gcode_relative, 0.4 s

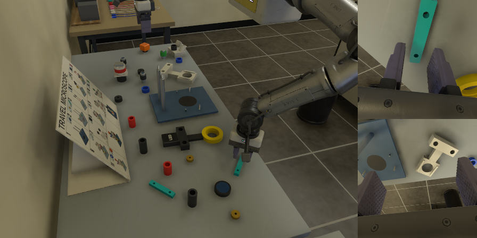R 489 -83 296, 0 0 -100, 0 -100 0, 94. L 282 491 43, 0 0 -100, 77 -64 0, 32. Base. Camera 645 1016 694, -21 -74 -64, -96 27 -1

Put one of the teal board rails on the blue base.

T2 G91 G1 X1.5 Y2.1 Z-11.8
